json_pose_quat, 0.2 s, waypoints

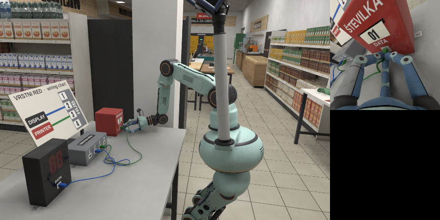R 577 34 43, 75 63 -21, 13 -45 -88, 5, tips 0 -11 146, 5 4 145, -11 8 146. Base. Camera -285 1218 599, 42 -86 -29, -90 -44 2
{"arm": {"position": [0.577, 0.034, 0.043], "rotation": [0.498, -0.759, 0.168, -0.385], "gripper": 0.005, "thumb": [0.000, -0.011, 0.146], "index": [0.005, 0.004, 0.145], "middle": [-0.011, 0.008, 0.146]}, "base": [0.000, 0.000, 0.000]}

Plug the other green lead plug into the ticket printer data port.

{"arm": {"position": [0.586, 0.036, 0.043], "rotation": [0.497, -0.759, 0.169, -0.386], "gripper": 0.000, "thumb": [0.000, 0.001, 0.141], "index": [-0.005, -0.003, 0.138], "middle": [0.003, -0.002, 0.138]}}
